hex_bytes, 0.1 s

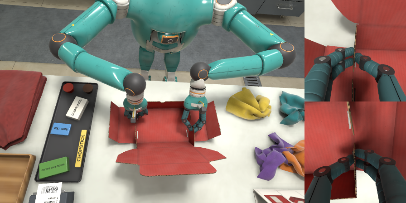R -21 697 266, 0 100 -7, -100 1 1, 0, tips 0 -7 145, 12 6 146, -12 6 147. L 213 668 208, 2 76 -65, -100 1 -3, 0, tips 0 5 145, 12 -8 146, -12 -8 146. Base. Camera 742, 6 90 43, 100 -7 0

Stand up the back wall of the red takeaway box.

800800800800800800FFF8008008008008008008008008007B580A7F08028DA7EDFFF800800800800800800800800800800800800
